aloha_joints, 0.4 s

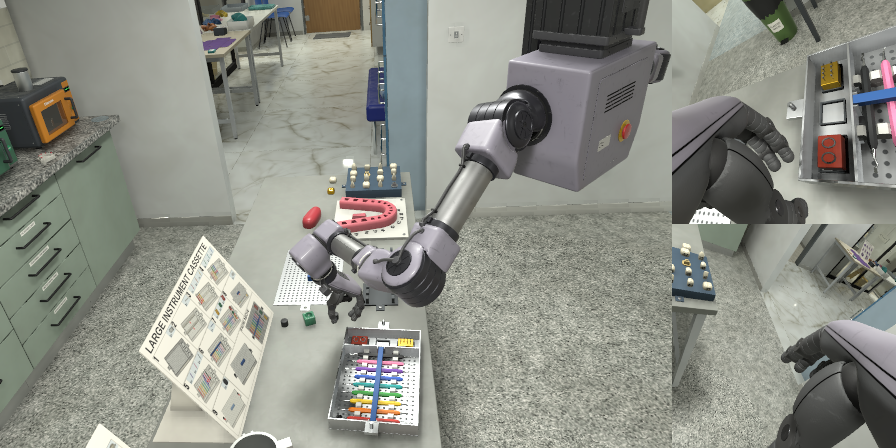R joints 2 81 92 80 -56 2, 489 -630 332, 0 0 -100, 100 0 0, 96, tips 15 -12 123, 26 105 124, 5 106 125, -16 106 122, -40 102 103. L joints -17 56 106 81 -82 -98, 298 451 75, 10 15 -98, 27 95 17, 36, tips 15 -22 124, 23 -73 125, 5 -73 125, -11 -40 66, -27 -38 59. Torso joints 786. Base. Camera -514 1097 946, 68 -54 -50, -66 -75 -8
[-0.300, 0.976, 1.849, 1.409, -1.427, -1.706, 0.37, 0.015, -0.022, 0.124, 0.023, -0.073, 0.125, 0.005, -0.073, 0.125, -0.011, -0.040, 0.066, -0.027, -0.038, 0.059, 0.040, 1.416, 1.605, 1.392, -0.971, 0.041, 1.00, 0.015, -0.012, 0.123, 0.026, 0.105, 0.124, 0.005, 0.106, 0.125, -0.016, 0.106, 0.122, -0.040, 0.102, 0.103, 0.786, 0.000, 0.000, 0.000]

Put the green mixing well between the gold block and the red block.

[-0.236, 0.968, 1.738, 1.456, -1.197, -1.275, 0.39, 0.015, -0.021, 0.124, 0.023, -0.073, 0.125, 0.005, -0.073, 0.126, -0.012, -0.040, 0.066, -0.027, -0.038, 0.059, 0.038, 1.418, 1.606, 1.394, -0.969, 0.042, 1.00, 0.015, -0.012, 0.123, 0.026, 0.105, 0.124, 0.005, 0.106, 0.125, -0.016, 0.106, 0.122, -0.040, 0.102, 0.103, 0.786, 0.000, 0.000, 0.000]
